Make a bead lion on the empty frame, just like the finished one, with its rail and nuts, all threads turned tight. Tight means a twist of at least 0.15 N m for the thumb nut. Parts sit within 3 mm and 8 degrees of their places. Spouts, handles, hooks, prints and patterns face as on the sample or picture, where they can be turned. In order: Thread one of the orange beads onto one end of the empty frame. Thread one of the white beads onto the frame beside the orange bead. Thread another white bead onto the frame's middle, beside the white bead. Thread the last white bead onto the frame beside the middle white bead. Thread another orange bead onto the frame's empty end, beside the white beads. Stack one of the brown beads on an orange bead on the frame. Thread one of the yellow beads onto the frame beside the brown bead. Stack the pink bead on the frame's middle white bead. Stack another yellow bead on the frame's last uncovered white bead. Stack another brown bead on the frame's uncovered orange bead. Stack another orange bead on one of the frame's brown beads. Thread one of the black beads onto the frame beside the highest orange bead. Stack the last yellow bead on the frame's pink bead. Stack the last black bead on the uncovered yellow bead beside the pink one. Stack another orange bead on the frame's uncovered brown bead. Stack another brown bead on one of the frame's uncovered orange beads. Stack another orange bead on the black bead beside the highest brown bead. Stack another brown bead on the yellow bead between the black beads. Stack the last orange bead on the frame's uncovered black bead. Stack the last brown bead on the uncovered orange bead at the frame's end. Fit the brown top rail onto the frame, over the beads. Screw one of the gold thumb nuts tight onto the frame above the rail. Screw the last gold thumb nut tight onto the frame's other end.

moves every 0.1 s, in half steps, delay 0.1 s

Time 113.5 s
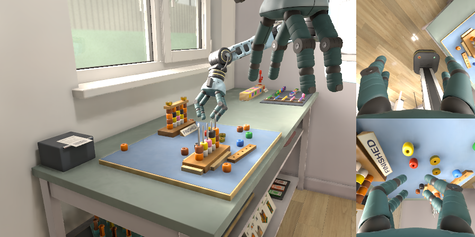C515 R528563487473586456585499447033t519475631i519525631m481525631r481475631e611494540 L543512348500600500476500597112t519566631i519434631m481434631r481566631e602468301

R505516528495500505500
R504508516
hold
R502500501500500500500
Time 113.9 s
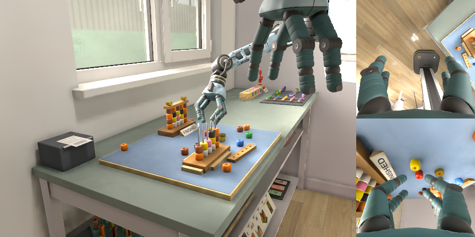C515 R529566492470583453585500447033t519475631i519525631m481525631r481475631e614494540 L543512348500600500476500597112t519566631i519434631m481434631r481566631e602468301

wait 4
R501498498
hold
R501498498
hold
hold
R502510500
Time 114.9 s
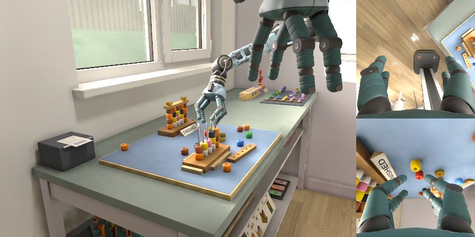C515 R529566492470583453585500447033t519475631i519525631m481525631r481475631e614494540 L543512348500600500476500597112t519566631i519434631m481434631r481566631e602468301

R502522500
R504530499
R502530500t500504500i500495500m500495500r500505500
R504526499
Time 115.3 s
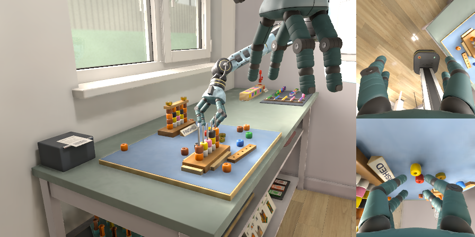C515 R529571492471583452585500447032t519476631i519524631m481524631r481476631e612494540 L542512348500600500476500597112t519566631i519434631m481434631r481566631e602468301

R502518500t500504500i500495500
Rt500504500i500495500m500495500r500505500
Rt500504500i500495500m500495500r500504500
Rt500504500r500504500
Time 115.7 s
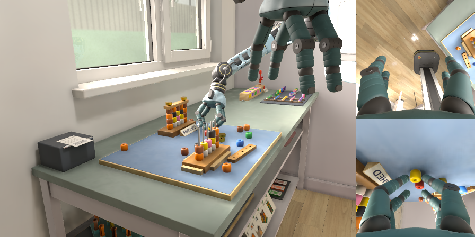C515 R529573492471583453585500447022t519481631i519519631m481519631r481481631e610494540 L543512348500600500477500597112t519566631i519434631m481434631r481566631e602468301

Rt500502500i500496499m500497499r500503499
Rt500504499i500492497m500494498r500507498
Rt500504498
R501488498t500506498i500491497m500494498r500507498
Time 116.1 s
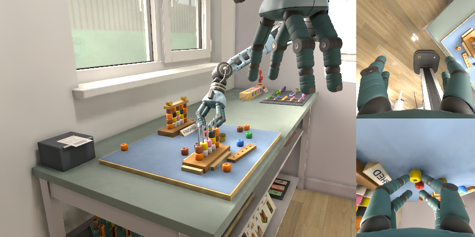C515 R529573492471583453585500447018t519482631i519517631m481513630r481487630e610494540 L543512348500600500476500597112t519566631i519434631m481434631r481566631e602468301

R500466494
R498444474
R494430444r500501500
R491426414
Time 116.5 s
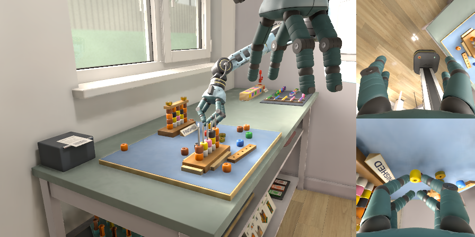C515 R528566488470583453585500447018t519483631i519517631m481509628r481491628e611493540 L543512348500600500476500597112t519566631i519434631m481434631r481566631e602468301

R488430396e457496500
R487432388e440496498
R486434386e429496495
R486434386
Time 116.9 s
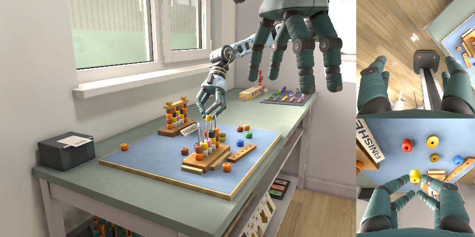C515 R526554470471583453585500447018t519483631i519517631m481509628r481491629e602492540 L542512347500600500476500597112t519566631i519434631m481434631r481566631e602468301

R486434386
R488438384
R487440382
R488458386
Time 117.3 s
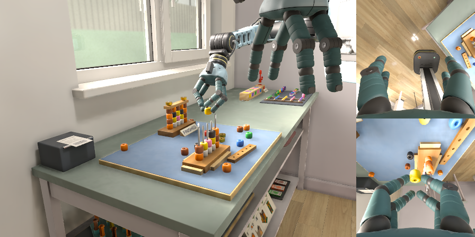C515 R523543450471583453585500447018t519483631i519517631m481509628r481491629e586489536 L543512348500600500477500597112t519566631i519434631m481434631r481566631e602468301

R488482394
R489500408
R493508430
R497508453
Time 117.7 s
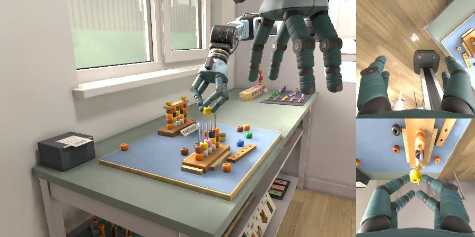C515 R521542434471583453585500447018t519483631i519517631m481509628r481491629e570485528 L542512347500600500477500597112t519566631i519434631m481434631r481566631e603468301

R499504471
R500502485
R500500494
hold
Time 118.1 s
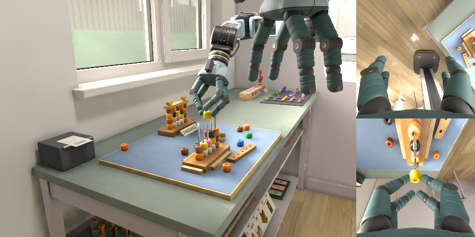C515 R521542430470583453585500447018t519483631i519517631m481509628r481491629e567485526 L543512347500600500477500597112t519566631i519434631m481434631r481566631e603468301

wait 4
R502500501
hold
hold
R502508501
R502516500
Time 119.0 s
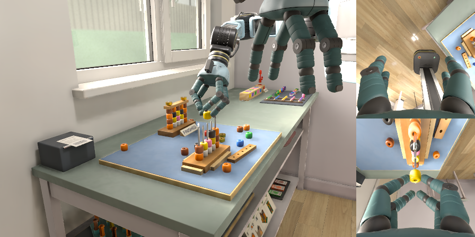C515 R521543430470583453585500447018t519483631i519517631m481509628r481491629e567485526 L543512347500600500476500597112t519566631i519434631m481434631r481566631e603468301

R502522500e495498495
R502524500
R502528501
R502536501
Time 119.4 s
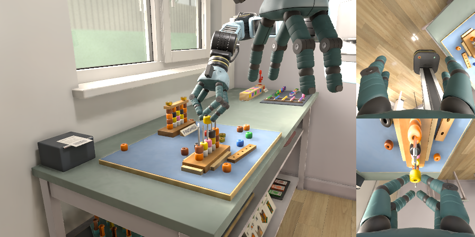C515 R521547430470583453585500447018t519483631i519517631m481509628r481491629e566486525 L543512347500600500476500597112t519566631i519434631m481434631r481566631e603468301

R502546501
R502552500t500504499i500493498
R502546500t500501500i500498500
R502534500t500499500i500501500m500501500r500499500
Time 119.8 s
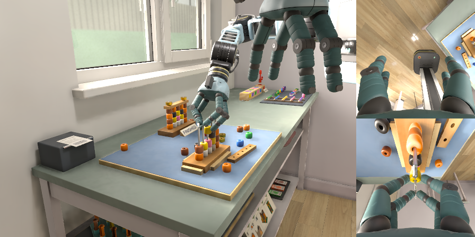C515 R521555430470583453585500447018t519483631i519517631m481509628r481491629e565488524 L543512347500600500476500597112t519566631i519434631m481434631r481566631e603468301

R504520501t500497500i500503500m500503500r500497500
Rt500495499i500505499m500506500r500495500
Rt500492500i500508500m500512502r500487502
Rt500495500i500505500m500512502r500488502
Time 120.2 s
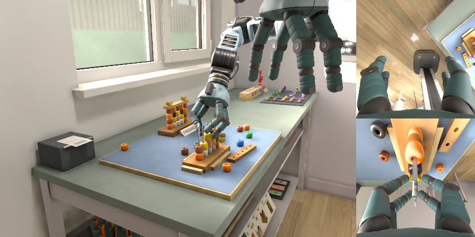C515 R521558430470583453585500447028t519478630i519522631m481515629r481486629e564489524 L543512347500600500477500597112t519566631i519434631m481434631r481566631e603468301

Rr500490502
Rm500506501r500494501
R500486502500498500500
R499464504500494500500
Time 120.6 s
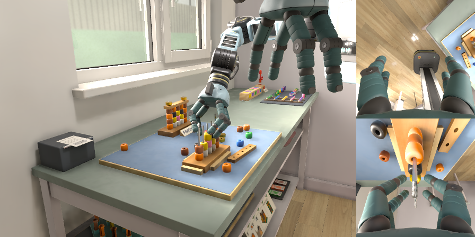C515 R521558430471583453585500447033t519475631i519524631m481524630r481476631e564489524 L543512347500600500476500597112t519566631i519434631m481434631r481566631e603468301

R499444513500484500500
R497436521500470500500r500499500
R495438530500458500500
R494444534498452500500
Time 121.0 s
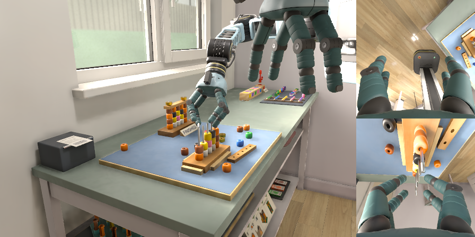C515 R521549433476583450590500457033t519475631i519525631m481524631r481476631e567487526 L543512347500600500477500597112t519566631i519434631m481434631r481566631e603468301

R494452534498450500500
R494460534498450500500
R495474536500450500500
R495492536500450500500
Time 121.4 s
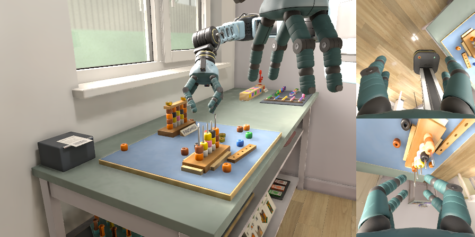C515 R519541439493583444599500488033t519475631i519525631m481525631r481475631e571486529 L543512347500600500476500597112t519566631i519434631m481434631r481566631e603468301

R497510536500450500500e490496492
R497524536500450500500
R495536536500452502500
R496550534500456502500
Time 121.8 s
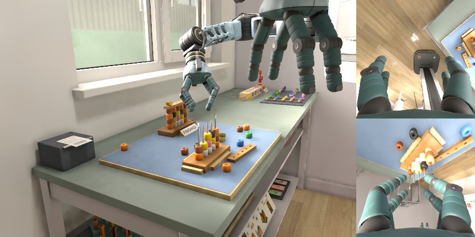C515 R519544446510583444599500517033t519475631i519525631m481525631r481475631e569486527 L543512347500600500477500597112t519566631i519434631m481434631r481566631e603468301

R497570528500464502500
R500590518500476500500
R500594510502486500500
R501580506
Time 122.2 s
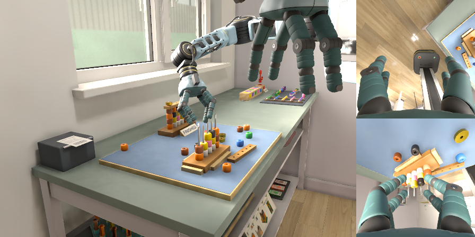C515 R518556449519582446594500533033t519475631i519525631m481525631r481475631e566488525 L543512347500600500477500597112t519566631i519434631m481434631r481566631e603468301

R501556504
R502534501500500502500
R502518500
R502508500
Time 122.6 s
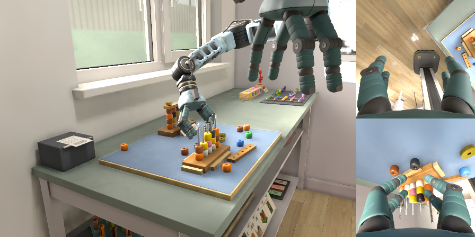C515 R518566450520583447594500535033t519475631i519525631m481525631r481475631e563492523 L543512347500600500477500597112t519566631i519434631m481434631r481566631e603468301

hold
hold
hold
R502510500
R502522500
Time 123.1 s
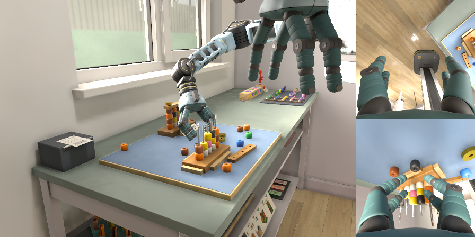C515 R518566450520583447594500535033t519475631i519525631m481525631r481475631e563492523 L543512347500600500476500597112t519566631i519434631m481434631r481566631e603468301

R502530500
R502532500t500505500i500495500m500495500r500505500
R502526500t500509500m500491500
R502518500t500506500m500496500r500505500
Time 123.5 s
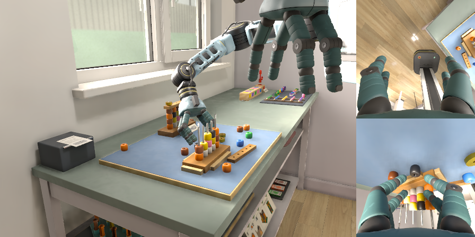C515 R518571450520583447594500535032t519476631i519524631m481524631r481476631e562494522 L543512347500600500476500597112t519566631i519434631m481434631r481566631e603468301

Rt500504500i500495500m500496500r500505500
R502502500t500503500i500495500m500497500r500505500
Rt500502500i500497499m500497499r500503499
Rt500505499i500493498m500493498r500507498
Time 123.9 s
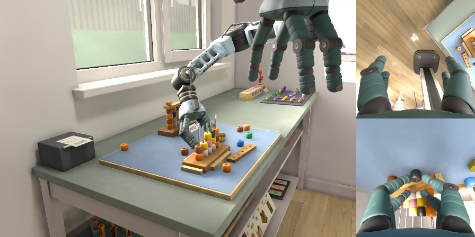C515 R518573450520583447594500535019t519483631i519518631m481517631r481483631e562494521 L543512347500600500477500597112t519566631i519434631m481434631r481566631e603468301

hold
Rt500505498i500492497m500493498r500506498
R502488500t500505498i500491497
R502466500r500503499
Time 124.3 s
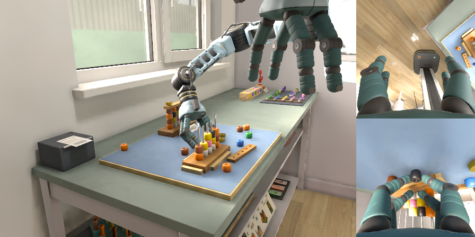C515 R518573450520583447594500535017t519484631i519518631m481511629r481489629e562494521 L543512347500600500476500597112t519566631i519434631m481434631r481566631e603468301

R502436493500506500500t500505499
R502406485500514500500e517466518
R504394474500524500500
R502400467500532500500
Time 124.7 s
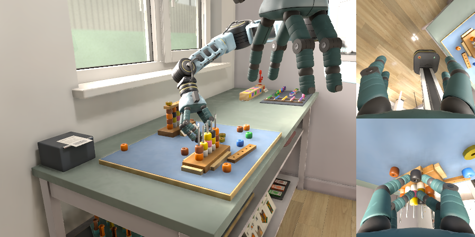C515 R518565449518583447595500532017t519484631i519518631m481509628r481491628e564492523 L542512347500600500476500597112t519566631i519434631m481434631r481566631e603468301

R502418460500540500500
R501434456500542500500
R503452456500544498500
R503466456498544499500
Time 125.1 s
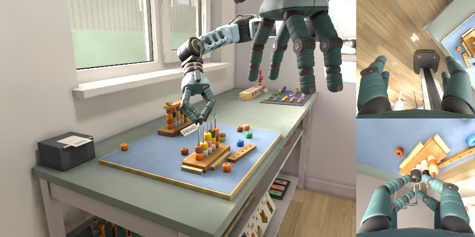C515 R518549443506583445599500511017t519484631i519518631m481509628r481491628e567487526 L543512347500600500476500597112t519566631i519434631m481434631r481566631e603468301

R503478456498546500500
R503484456498546500500
R503488456500546500500
R503490456500546500500
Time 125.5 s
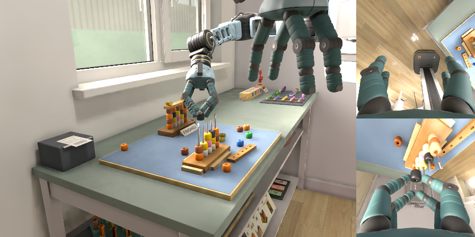C515 R518545434489583445598500481017t519484631i519518631m481509628r481491628e567485526 L543512347500600500477500597112t519566631i519434631m481434631r481566631e603468301

R502490458498544500500e476482477
R502492460498540500500
R502492468498534500500
R502494477498526500500
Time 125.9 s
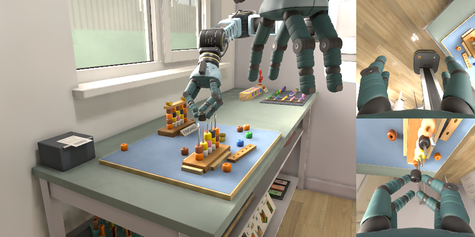C515 R517543428477583449591500460017t519484631i519518631m481509628r481491628e564483523 L543512347500600500477500597112t519566631i519434631m481434631r481566631e603468301

R504496484500518500500
R501496489500510500500
R502498493500506500500
hold
